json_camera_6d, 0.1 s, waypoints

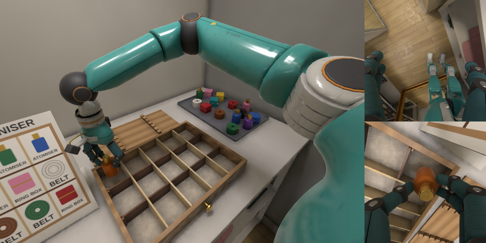R -222 119 495, 0 81 59, -95 -19 26, 32, tips 0 -26 145, 12 24 146, -12 23 146. L -137 382 -75, 1 81 58, -17 -57 80, 126, tips 0 75 145, 12 -74 147, -12 -74 147. Base. Camera 1323, -2 -81 -58
{"right": {"position": [-0.222, 0.119, 0.495], "rotation": [-0.325, 0.555, -0.765, -0.946, -0.192, 0.263], "gripper": 0.032, "thumb": [0.000, -0.026, 0.145], "index": [0.012, 0.024, 0.146], "middle": [-0.012, 0.023, 0.146]}, "left": {"position": [-0.137, 0.382, -0.075], "rotation": [-0.986, 0.109, -0.129, -0.168, -0.572, 0.803], "gripper": 0.126, "thumb": [0.000, 0.075, 0.145], "index": [0.012, -0.074, 0.147], "middle": [-0.012, -0.074, 0.147]}, "base": [0.000, 0.000, 0.000]}

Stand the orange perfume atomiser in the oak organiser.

{"right": {"position": [-0.223, 0.138, 0.509], "rotation": [-0.322, 0.557, -0.765, -0.947, -0.192, 0.258], "gripper": 0.018, "thumb": [0.000, -0.016, 0.142], "index": [0.012, 0.017, 0.144], "middle": [-0.012, 0.015, 0.144]}, "left": {"position": [-0.137, 0.382, -0.075], "rotation": [-0.986, 0.114, -0.125, -0.168, -0.571, 0.803], "gripper": 0.126, "thumb": [0.000, 0.075, 0.145], "index": [0.012, -0.074, 0.147], "middle": [-0.012, -0.074, 0.147]}, "base": [0.000, 0.000, 0.000]}
